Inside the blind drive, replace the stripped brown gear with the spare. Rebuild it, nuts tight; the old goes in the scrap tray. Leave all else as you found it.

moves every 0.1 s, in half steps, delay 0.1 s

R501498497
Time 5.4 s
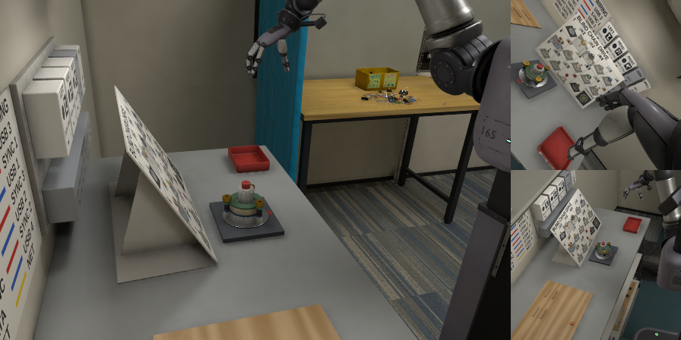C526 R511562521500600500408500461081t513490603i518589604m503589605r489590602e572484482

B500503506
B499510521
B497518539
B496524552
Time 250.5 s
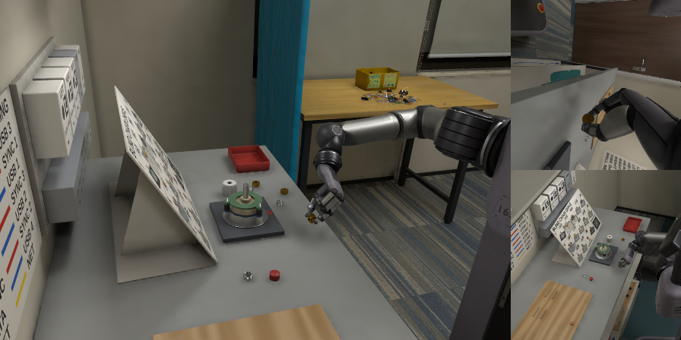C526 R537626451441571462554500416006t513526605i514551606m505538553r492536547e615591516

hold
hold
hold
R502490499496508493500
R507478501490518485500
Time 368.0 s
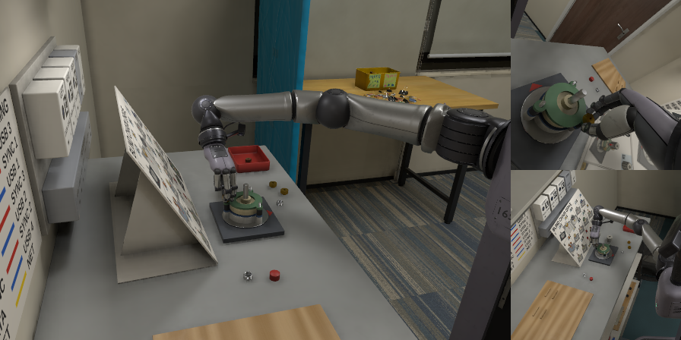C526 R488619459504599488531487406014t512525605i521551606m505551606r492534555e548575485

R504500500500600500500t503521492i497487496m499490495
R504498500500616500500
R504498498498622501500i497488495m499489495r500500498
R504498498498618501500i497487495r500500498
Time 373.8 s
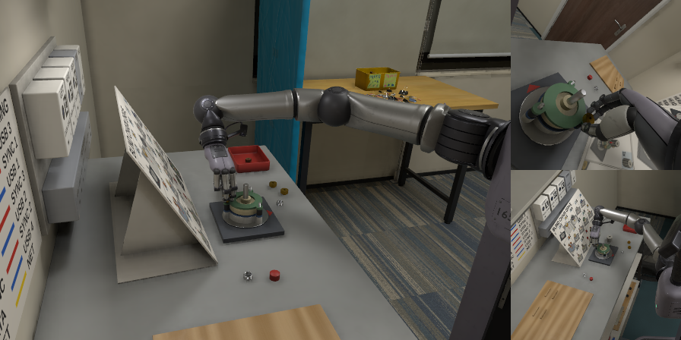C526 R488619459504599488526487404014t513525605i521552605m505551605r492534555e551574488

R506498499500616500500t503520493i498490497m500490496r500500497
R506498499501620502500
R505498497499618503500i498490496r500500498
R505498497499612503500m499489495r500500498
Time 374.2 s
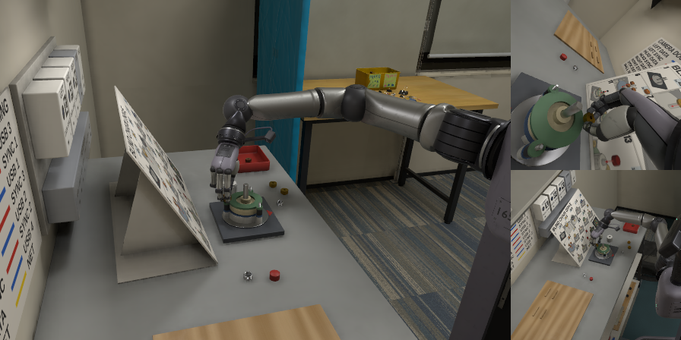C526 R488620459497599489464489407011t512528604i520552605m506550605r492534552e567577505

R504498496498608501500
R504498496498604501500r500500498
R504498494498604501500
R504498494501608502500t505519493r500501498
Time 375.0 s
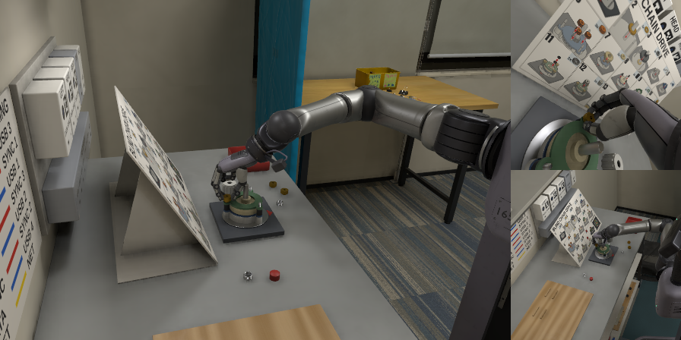C526 R489620459489599500401489511011t512528604i520552605m505550605r492535548e572578508

R497496495503620501500
R497496495503604501500
R498496496504582500500
R498496496503550501500
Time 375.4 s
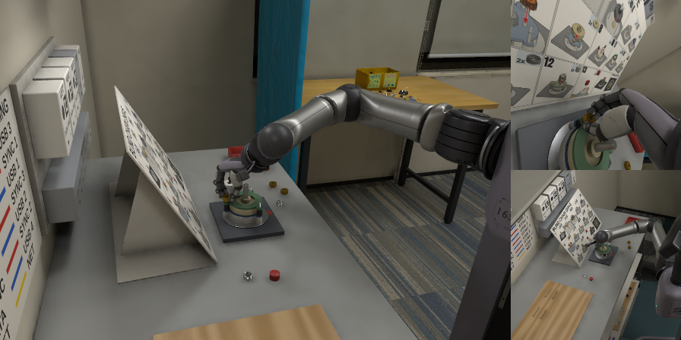C526 R489619459491599508431489572011t512527604i520552605m505550605r492535548e558575497

hold
hold
hold
Rt505518493i499492497m499491496r500501499
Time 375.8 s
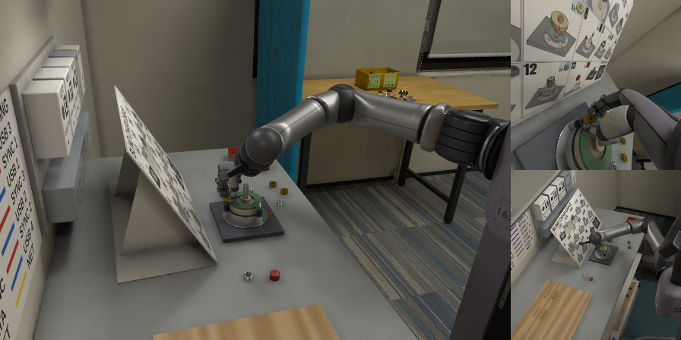C526 R489619459493599510448488585011t512527604i520552605m505550605r492535548e554574492

R499496498502494499500t502508498i500496499m500496499
R499492498502472499500t500499500i500501500m500501500r500499500
R500488500500444500500t500498500i500502500m501502500r500499501
R502484499500416500500t500497500i499503500m500503500
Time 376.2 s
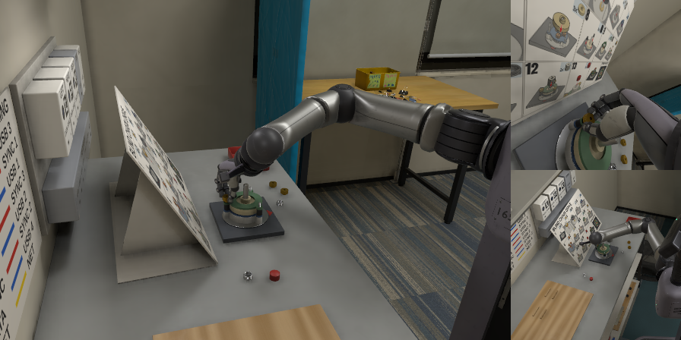C526 R489619459493599510444488582013t512526604i520553605m505550606r492536547e554574493

R503484501500396500500t500497500i500504500m500503499
R503488501500386500500t500495500i500505500m500507499r500499503
R504494503501382502500i500503500m500506500r500499505
R504496503501382502500
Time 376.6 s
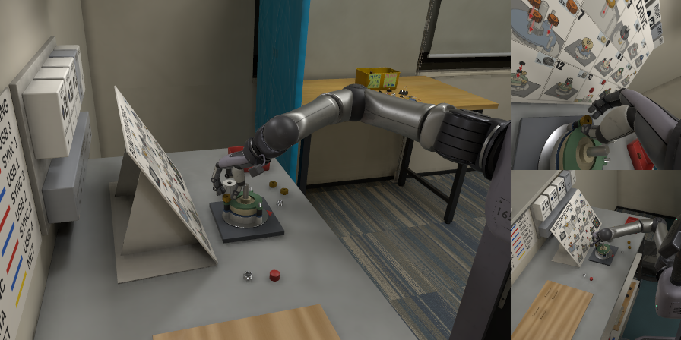C526 R488617459489599504409488540021t512522604i520557605m505555605r492535548e566576504

R502498504501382502500t501499500r500500504
R499498503498386501500r500500503
R497498504498388501500
R497498504498390501500i500501501
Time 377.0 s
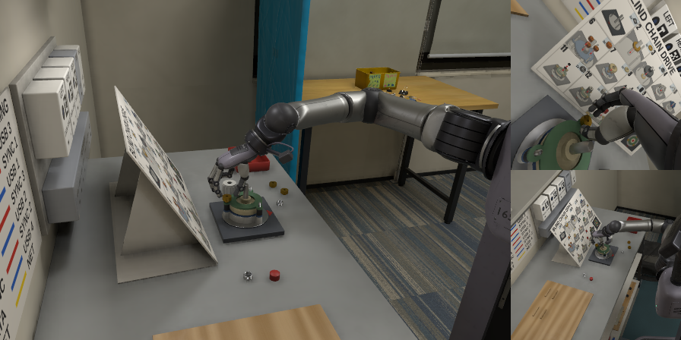C526 R489617459489599497405489472025t513521604i520558605m505559605r492534554e577580510

R497498504498388501500r500500501
R497496499498386501500
R496496497498382501500
R498498496498380501500
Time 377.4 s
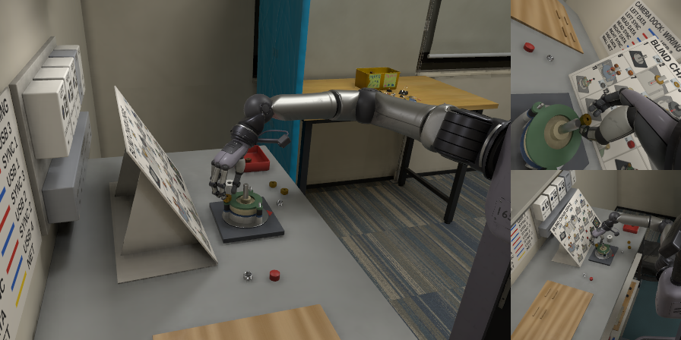C526 R489617460494599491442489419027t513520604i520559606m505559605r492534555e572579508

R498504496498380501500
R498508496498390501500
R498510496498402501500
R500508496498430501500
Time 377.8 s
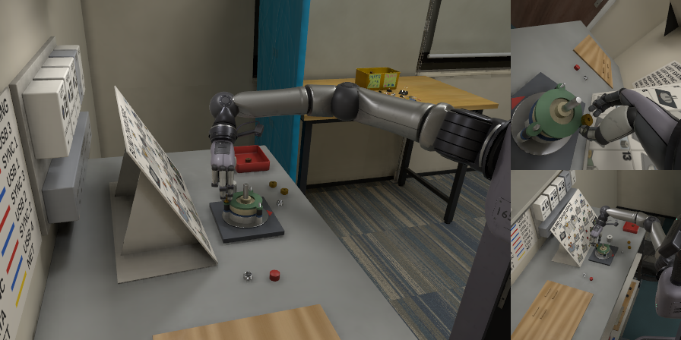C526 R488618459502599488508488401027t513520604i520559606m505559605r492534555e556573494

hold
hold
hold
hold
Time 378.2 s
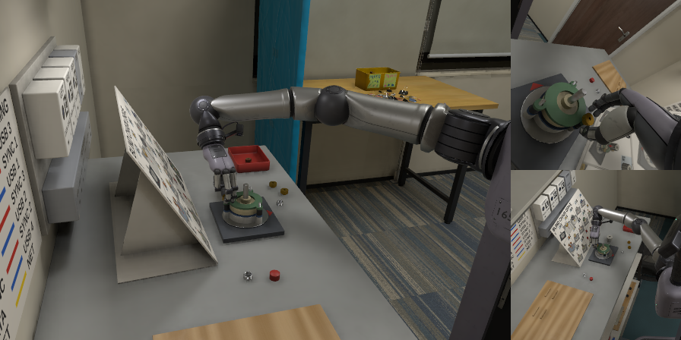C526 R488619459505599488537487408027t513520604i520559606m505559605r492534555e547572483

R503500501t500501500i500497500m500498500
Rt500505500i500494500m500495500
R503500501501502502500i500493500m500495500
R502500499501504502500t500505500i500493500m500495500
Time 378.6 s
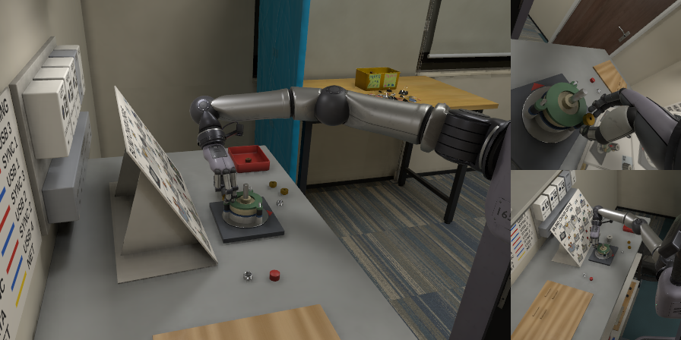C526 R488619459505599488537487408023t513521604i520557606m505557605r492534555e547572483

Rt500504500i500493500m500495500
R502498499500508500500t500504500i500498499m500495500
R502498499500524500500t499499500m500494500
R503498501500546500500t500507498i499493498m500497498r500500499
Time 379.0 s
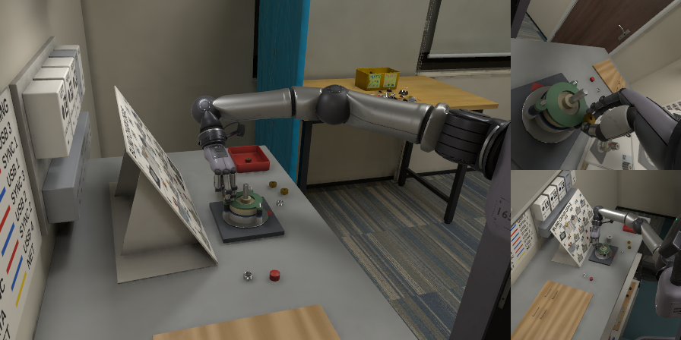C526 R488619459504599488535488407014t513525605i520551606m505552606r492534555e548572484

R504500500500576500500t501515495i498489497m500494496r500500497
R505500502500600500500t502521492i498487496m499491494
R504498500500616500500t503520492i498487495m499489494
R504498500500622500500m499489495r500500498e602540583
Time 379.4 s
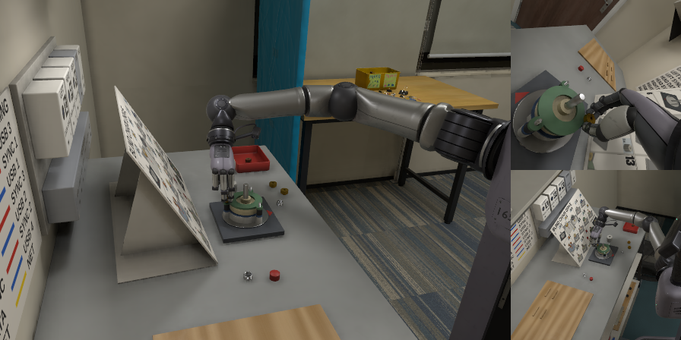C526 R488620459500599489498489401011t512527604i520550606m506552605r492534553e558574497

R504498498498620501500r500500498
R504498498499616503500t505518494r500500498
R503496496499612503500r500500498
R503496496499610503500
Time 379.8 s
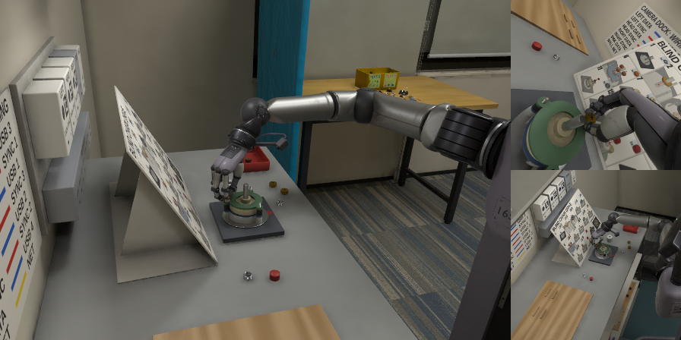C526 R489620459493599492434489426009t511528603i522549606m505551605r492534551e574579509

R503498496499610503500t506518493r500500498
R503498496499614503500
R500496496500620504500
R500496496502624504500t506518493i496487495r500501499
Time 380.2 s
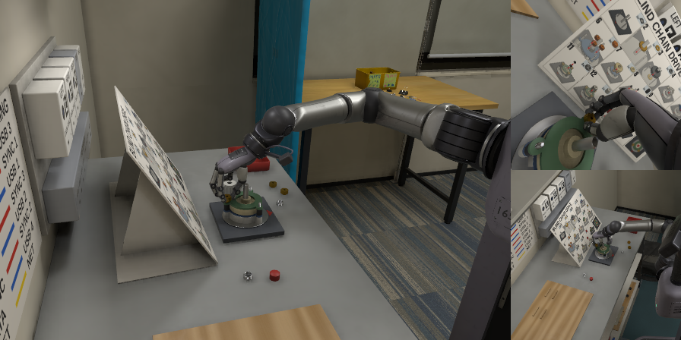C526 R489620459490599498402489481009t511528604i522549606m505551605r492534549e576579510

R498496496502626504500
R498496496501624502500
R498496496501616502500e409478423
R499496498503600501500m500492496r500501499
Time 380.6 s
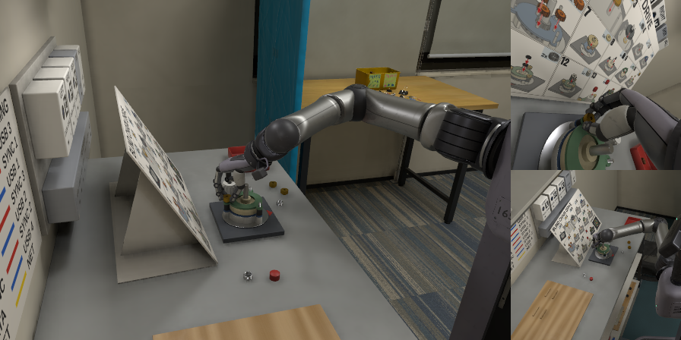C526 R489620459490599505415489551010t513527604i521549606m505550605r492535548e563575502

R501496497503572501500
R501496497503542501500
hold
hold
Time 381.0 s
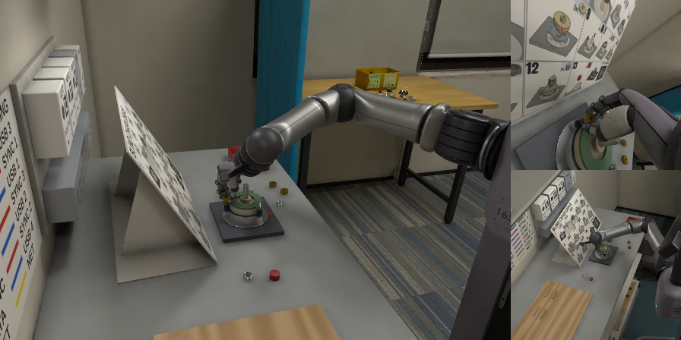C526 R488620459493599510448488585010t513527604i521549606m505550605r492536547e554573492

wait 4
R499494498
hold
Rt506520492
hold
hold
R499496498500498500500t503510497i498493498m500496498
R501494497500494500500t499500500i500500501m500499500
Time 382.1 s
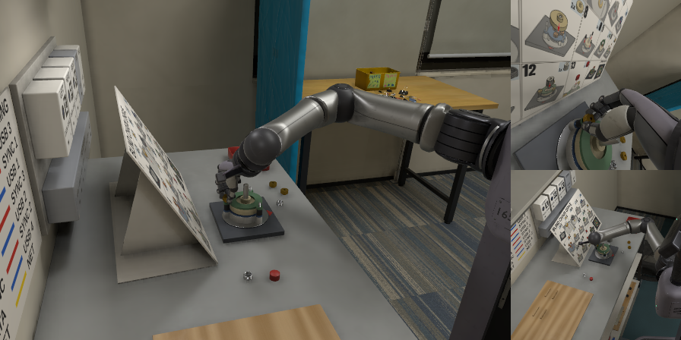C526 R488620459494599511450488586010t513527604i521549606m505550605r492536547e553573491

R502490499500472500500t499498500i500502500m500501500
R502486499500444500500t500498500i500503500m500503500
R503484501500416500500t500497500i500504499m500504499
R505486502500396500500t500494500i500509500m500507500r500499502
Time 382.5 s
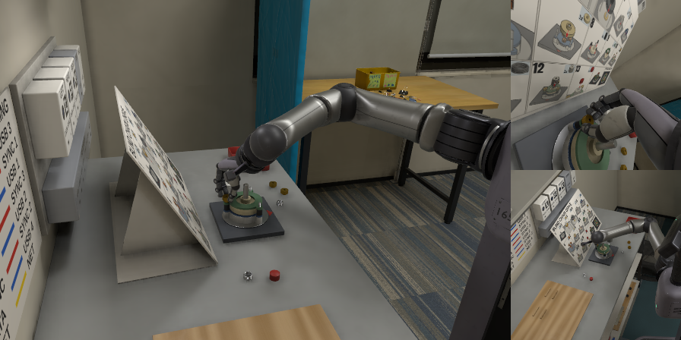C526 R488618459492599509434488574016t513524604i521551606m505553605r492536547e555573494

R504490503500386500500i499507499m500505500r500499504
R503494501500382500500t500497500r500499504e587522566
R503498501498382501500r500499505
R503498501498382501500t500501500r500499504
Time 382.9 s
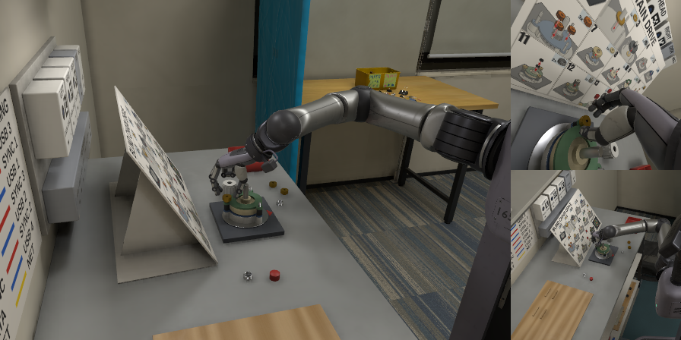C526 R488617459489599502402489517027t512519604i520559605m505558605r492535551e569577506

R501498502499386503500r500499504
R499498503497390504500
R497498504498390501500
R497498504498390501500t500499500
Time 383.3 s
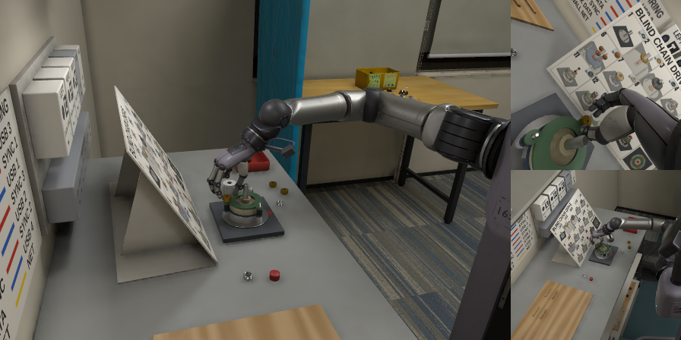C526 R489617459490599495413489451026t513520604i520559605m505558605r492534555e577579511

R497496499498386501500
R496496497498384501500
R498500496498382501500
R498504496498380501500
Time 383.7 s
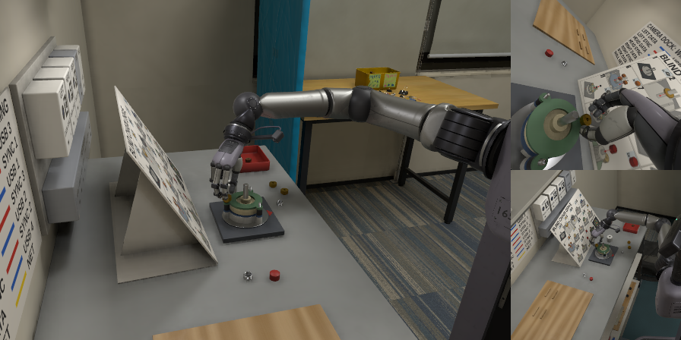C526 R488617459497599489462489408026t513520604i520559605m505558605r492534555e569578506

R498508496498388501500
R498510496498402501500e407490392
R500508496498432501500e436500414
R503506496500462500500
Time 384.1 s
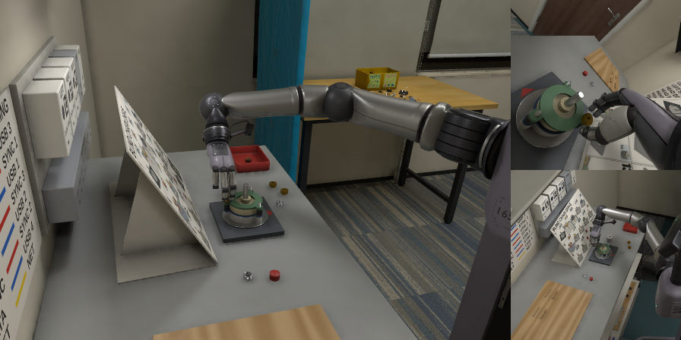C526 R488619459503599488525488404027t513520604i520559605m505558605r492534555e553572491

hold
hold
hold
hold
hold
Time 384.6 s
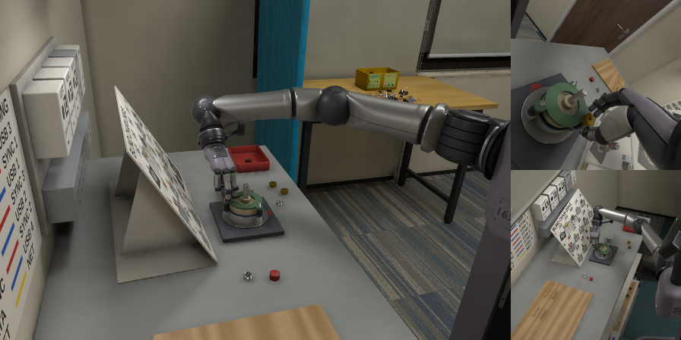C526 R488619459505599489535488407027t513520604i520559605m505558605r492534555e548573484

hold
R502500499
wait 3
R503498501500502500500t500501500m501499500
Rt500505500i500496500m501496500
